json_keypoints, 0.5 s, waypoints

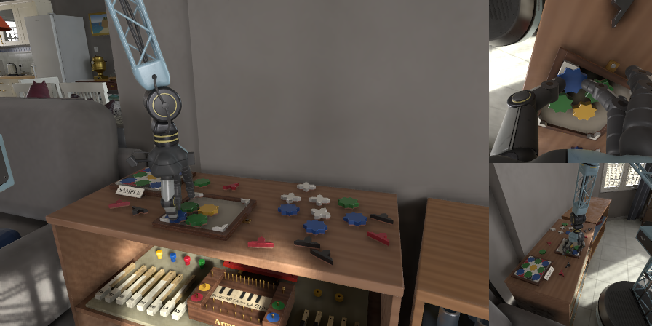R 515 -258 43, 2 0 -100, 100 4 2, 27, tips 0 -20 176, 30 98 175, 0 30 179, -30 98 175. Base. Camera -278 -477 422, 95 4 -31, 3 -100 -4
{"arm": {"points": [512.8, -258.1, 163.4, 492.0, -259.0, 43.0, 538.7, -257.2, 44.0], "thumb": [0.0, -20.3, 176.1], "index": [30.3, 98.4, 174.6], "middle": [0.0, 29.7, 178.9], "ring": [-30.3, 98.2, 174.5]}, "base": [0.0, 0.0, 0.000]}

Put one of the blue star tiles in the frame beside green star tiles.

{"arm": {"points": [510.8, -266.2, 179.4, 483.2, -267.4, 58.8, 543.9, -265.0, 60.2], "thumb": [0.0, -33.3, 176.1], "index": [30.3, 124.9, 156.8], "middle": [0.0, 30.7, 177.9], "ring": [-30.3, 124.3, 156.8]}, "base": [1.1, 0.0, 0.000]}
